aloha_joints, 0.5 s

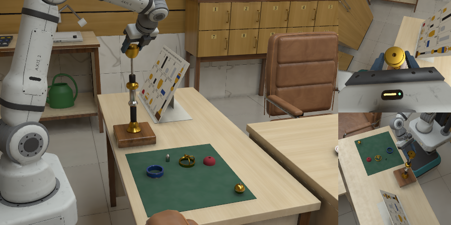R joints -18 12 96 47 71 82, 494 305 371, -12 69 -71, 98 17 0, 58. Torso joints 381. Camera 20 -939 651, 42 83 -37, 89 -45 1
[-0.315, 0.215, 1.681, 0.829, 1.244, 1.431, 0.52, 0.381]

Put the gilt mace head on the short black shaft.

[-0.316, 0.266, 1.801, 0.881, 1.132, 1.293, 0.65, 0.381]
